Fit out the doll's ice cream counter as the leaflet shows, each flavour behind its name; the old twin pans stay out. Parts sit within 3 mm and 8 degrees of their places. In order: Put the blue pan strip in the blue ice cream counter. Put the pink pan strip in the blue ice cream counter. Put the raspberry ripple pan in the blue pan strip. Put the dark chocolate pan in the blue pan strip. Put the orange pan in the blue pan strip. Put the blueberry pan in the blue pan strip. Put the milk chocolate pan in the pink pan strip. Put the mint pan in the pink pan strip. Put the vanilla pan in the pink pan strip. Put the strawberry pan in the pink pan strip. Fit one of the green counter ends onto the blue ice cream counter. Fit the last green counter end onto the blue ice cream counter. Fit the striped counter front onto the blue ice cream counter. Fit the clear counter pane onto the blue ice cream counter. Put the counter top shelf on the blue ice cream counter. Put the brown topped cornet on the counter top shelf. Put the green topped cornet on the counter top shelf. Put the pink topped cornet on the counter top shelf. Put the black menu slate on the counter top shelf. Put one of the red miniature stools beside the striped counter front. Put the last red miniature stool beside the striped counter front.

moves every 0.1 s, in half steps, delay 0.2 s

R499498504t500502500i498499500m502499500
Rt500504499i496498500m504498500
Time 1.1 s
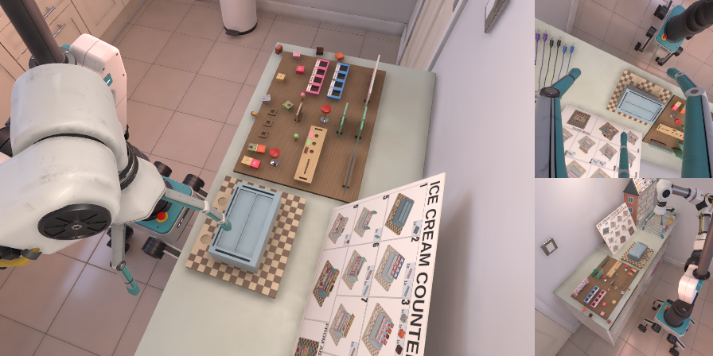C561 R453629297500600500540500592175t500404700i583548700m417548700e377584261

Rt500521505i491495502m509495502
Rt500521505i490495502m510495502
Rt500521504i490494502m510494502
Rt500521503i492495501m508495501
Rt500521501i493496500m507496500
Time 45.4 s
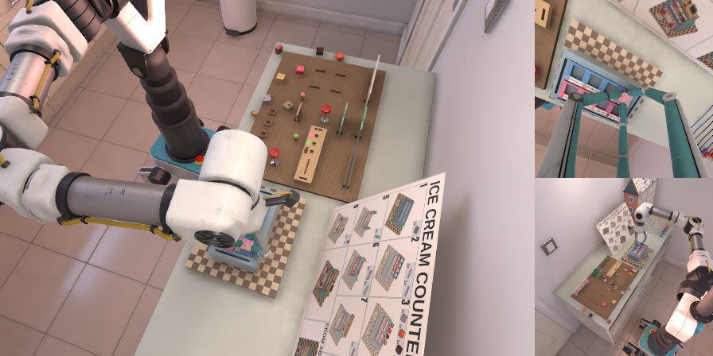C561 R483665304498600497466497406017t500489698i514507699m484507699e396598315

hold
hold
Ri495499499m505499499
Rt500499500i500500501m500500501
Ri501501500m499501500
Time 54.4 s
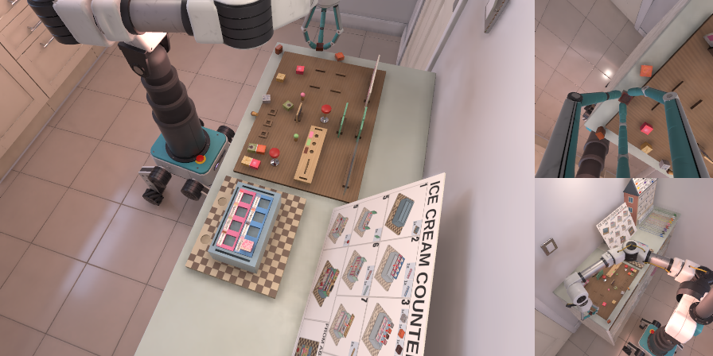C561 R532676462501600500486500401018t500488698i515506699m484507699e482595385

R455460360500506502500e439476375
R454468357500506502500e432480379
R454472357498506501500e423480383
R456476358498506501500
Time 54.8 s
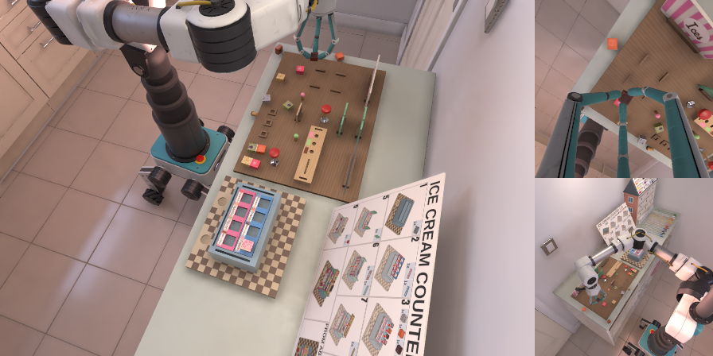C561 R525668441500600500483500401018t500488698i515506699m484507699e475592368

R455476360498506501500
R456478358500506502500
R456478358499506504500
R456478358497508503500
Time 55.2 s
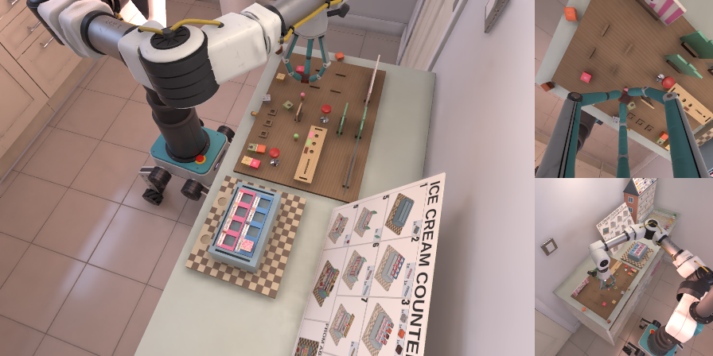C561 R516664413500600500479500402018t500488698i515506699m484507699e456589343

R455478360498508501500
R453478359498508501500e395500432
R456478358e397504440
R456478358498506501500e399502449
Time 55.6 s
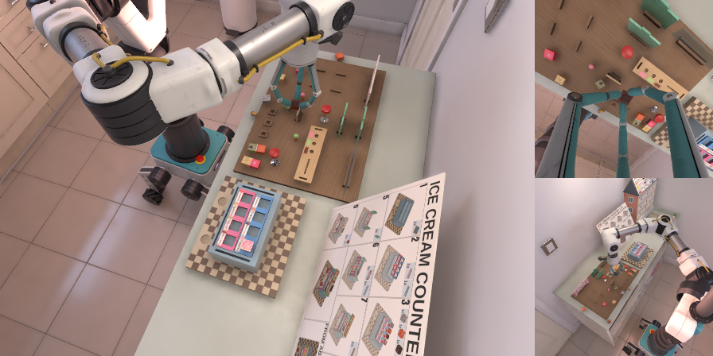C561 R510661390500600500476500403018t500488698i515506699m484507699e443590332

R456478358498506501500
R454480357498508501500
R454480357
R456482358498506501500
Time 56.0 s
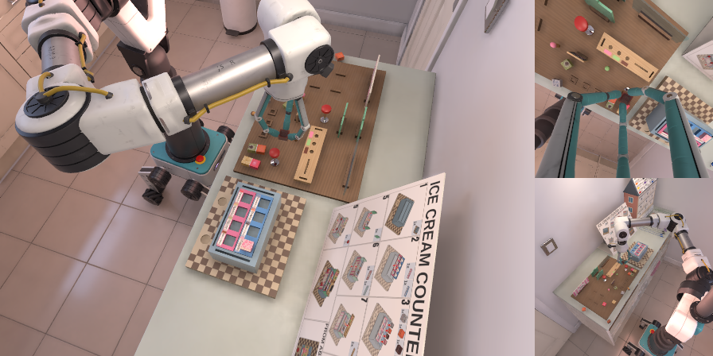C561 R502657364499600499472499404018t500488698i515506699m484507699e424590322

R456486358498506500500
R456494358498506500500
R455504360
R460518375498504501500e449512490
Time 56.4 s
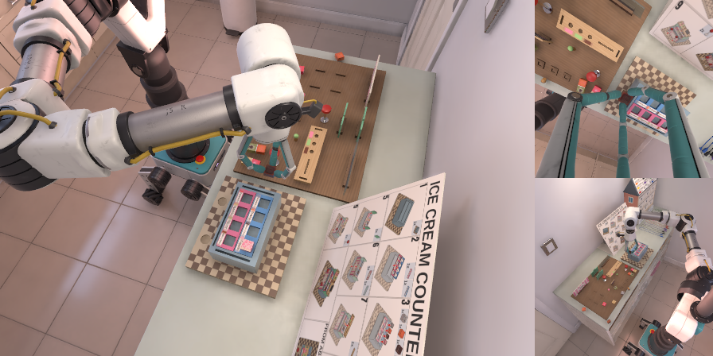C561 R493654335499600499468499405018t500488698i515506699m484507699e406593317

R468530400i492499498e460514495
R479536440e474510496
R490536471
R496524493
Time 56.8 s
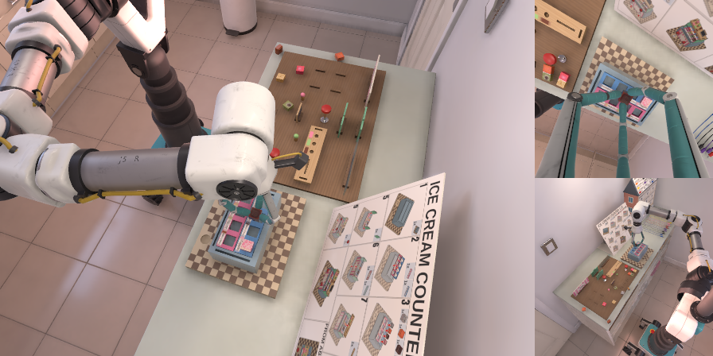C561 R486658314499600499466499406018t500488698i515507699m484507699e398595315

hold
hold
hold
hold
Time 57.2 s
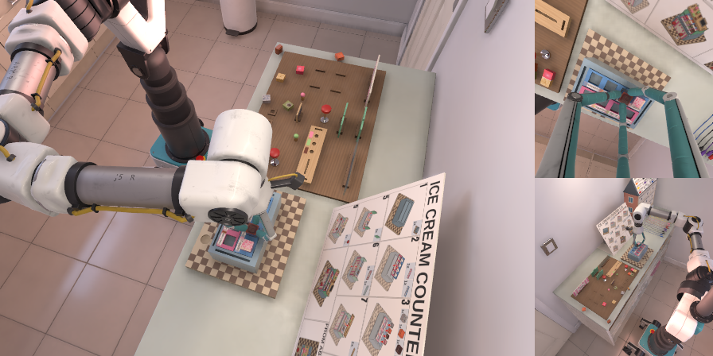C561 R486663311498600499466498406018t500488698i515507699m484507699e398596315

Rm509498497
hold
hold
Rm508498498
hold
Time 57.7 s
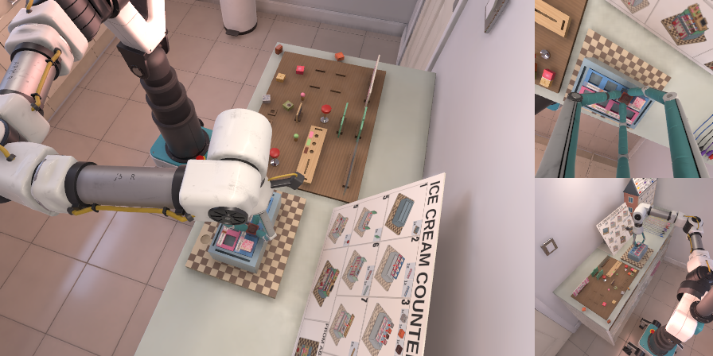C561 R486663312498600498466498406018t500488698i515507699m484507699e398596315

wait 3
R499496504
hold
hold
R499498504
R501500506500498500500
hold
R499502504i493499498m509499497
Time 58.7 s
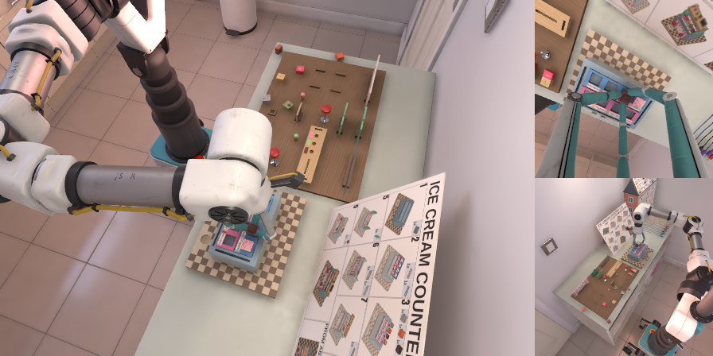C561 R486662312498600498466498406018t500488698i515507699m484507699e398596315

R500504502498498500500
R498506501
R499506504i492499498m508498498
R499506504500500500500
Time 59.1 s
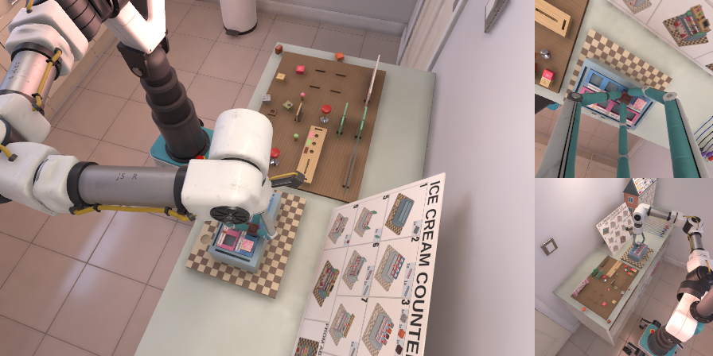C561 R486664312498600498467498406018t500488698i515507699m485507699e398597315

hold
hold
hold
hold
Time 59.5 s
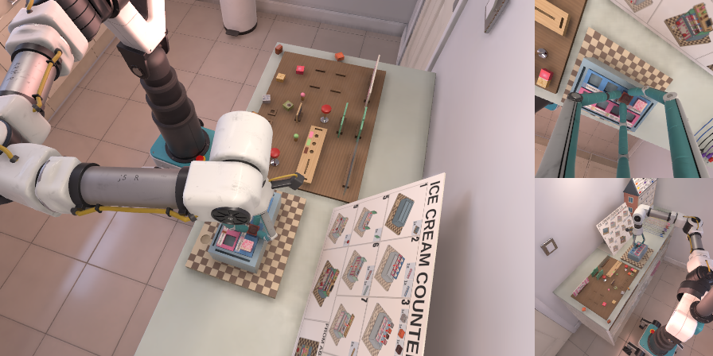C561 R486665312498600498467498406018t500488698i515507699m484507699e398597315

Ri496499499m504499499
Rt500499500i499500500m500500501
Ri501501500m499501500
Rt500498500i502501500m499501500
Rt500497500i502501500m498501499
Rt500497500i502502500m498501500
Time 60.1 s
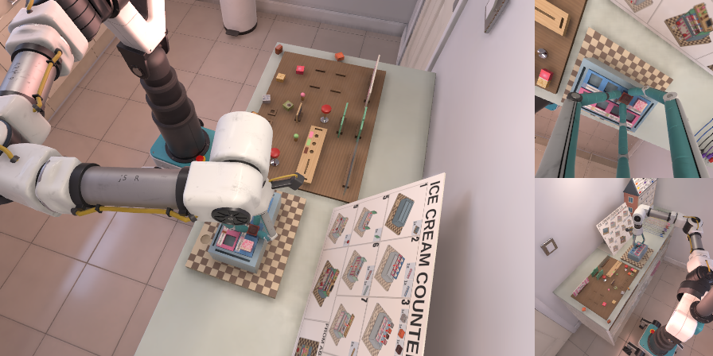C561 R486665312498600498467498406020t500487698i516507699m483507699e398597315

Rt500493501i503503500m497503500
Rt500493501i503503500
Rt500494501m498503500
Rt500497501
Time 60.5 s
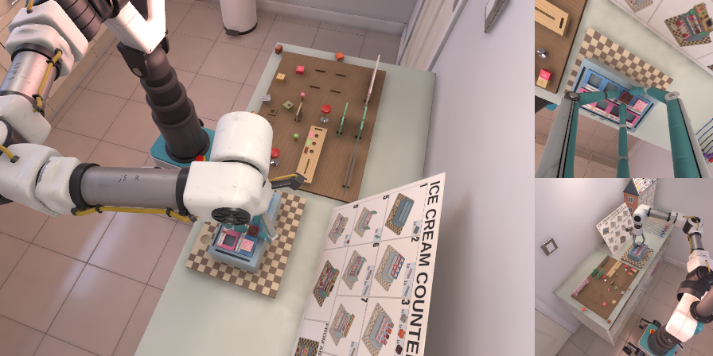C561 R486665312498600498467498406029t500481698i519510699m480510699e398597315

Ri500501500
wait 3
R499484504
R502470511t500499500
R512454536500496500500
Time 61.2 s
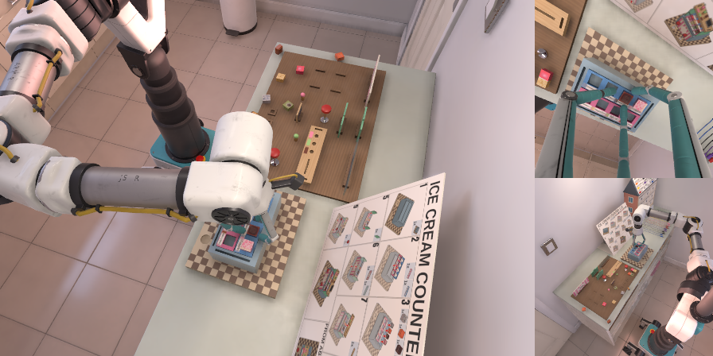C561 R486665312498600498467498406035t500477699i520512699m479512699e398597315

R523450565500494500500
R538460600500490500500
R549472623500488500500
R553486638500486500500e570484515
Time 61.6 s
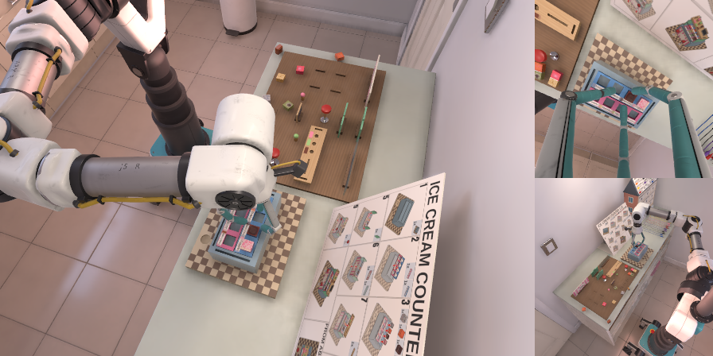C561 R489658319499600498469498405035t500476699i520512699m479512699e402594316

R554496643502486500500e580482519
R554502643502484500500
R555506641502482500500
R555510641502482499500
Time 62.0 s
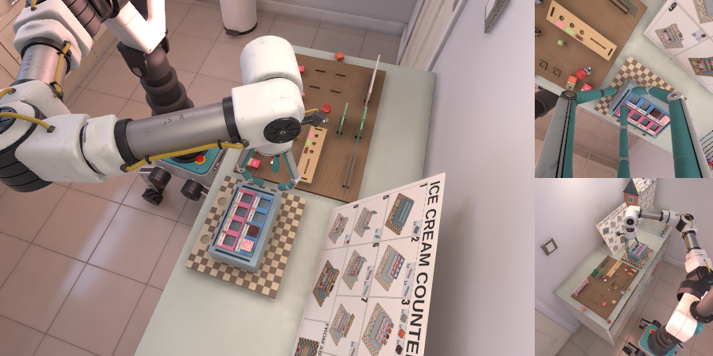C561 R497656339499600498476497403035t500476699i520512699m479512699e412592318

R555512641502482499500
R553512640502480499500
R555512641500480498500e596496554
R555512641500480500500e598496563
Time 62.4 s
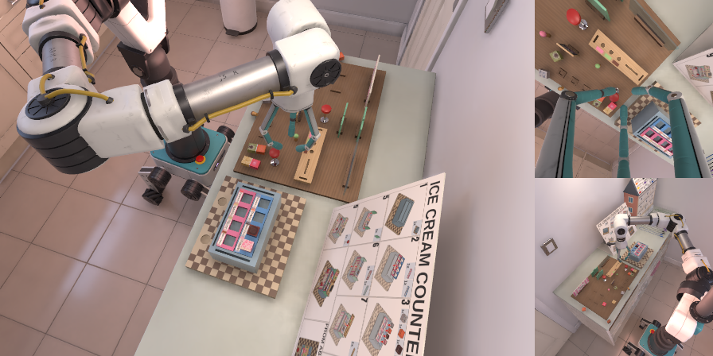C561 R508658366499600498488498401035t500476699i520512699m479512699e434590326

R553512640500480500500e595496568
R555512641502478499500
R553512640502478499500
R553512640502480499500
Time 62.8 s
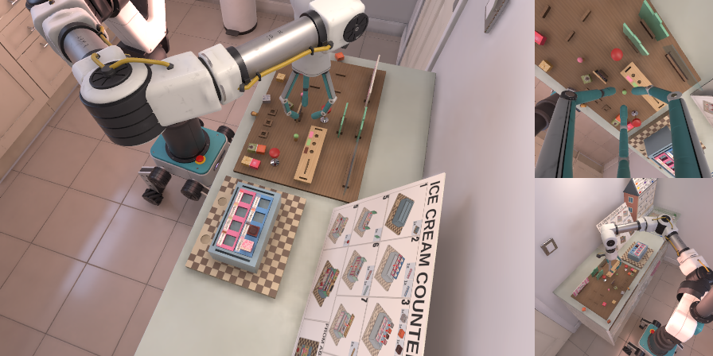C561 R518661391499600498501498400035t500476699i520512699m479512699e452589339

R553512640500480498500
R555514639500482498500
R555516639500482498500
R555520641502482499500
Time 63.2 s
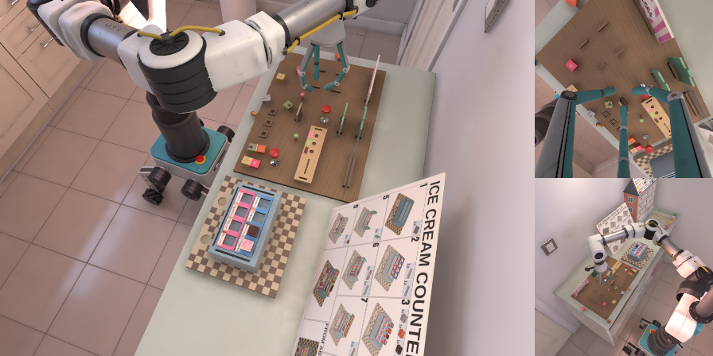C561 R527663412499600499512499401035t500476699i520512699m479512699e464590351

R553522640501482496500
R553528638501484496500e556520627
R550536635500486498500e547522630
R545548620500488498500
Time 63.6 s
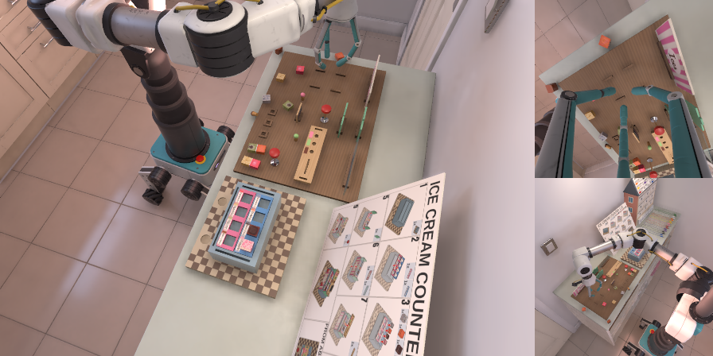C561 R537666436499600499523500403035t500476699i520512699m479512699e477593372

R538556600500490498500
R524554563
R511544533
R504526511
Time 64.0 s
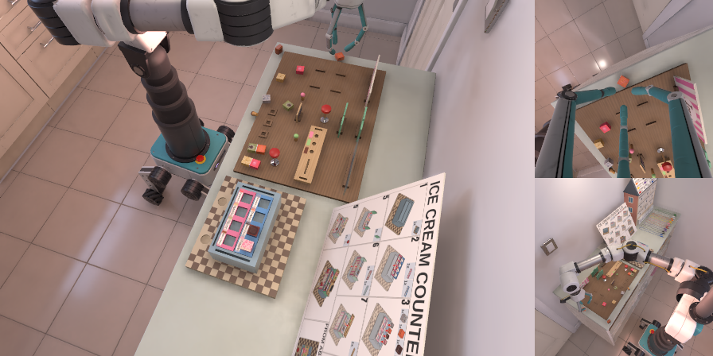C561 R546676459499600499531500405035t500476699i520512699m479512699e485599397

hold
hold
hold
hold
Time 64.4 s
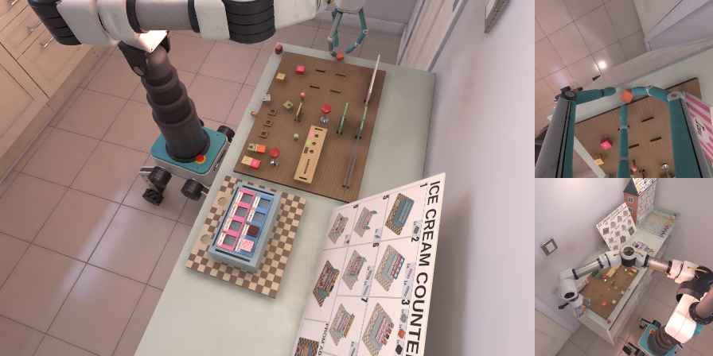C561 R548680462500600499532500405035t500476699i520512699m479512699e485601398

hold
R498498500
hold
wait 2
R498506501i501501500
